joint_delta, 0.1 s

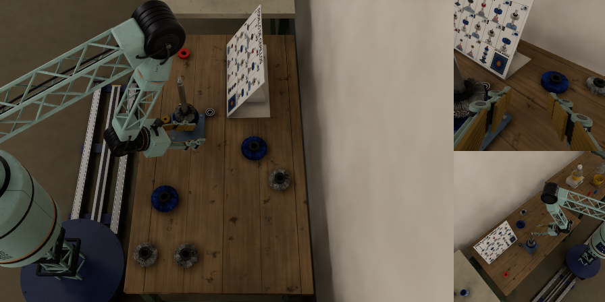R joints 61 75 137 -1 -87 -1, 376 -609 169, 41 -70 -59, -86 -50 0, 68. Torso joints 341. Base. Camera -522 -760 1712, 47 1 -88, 1 -100 -1

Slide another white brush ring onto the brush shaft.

R541490463484542493500 B500500500
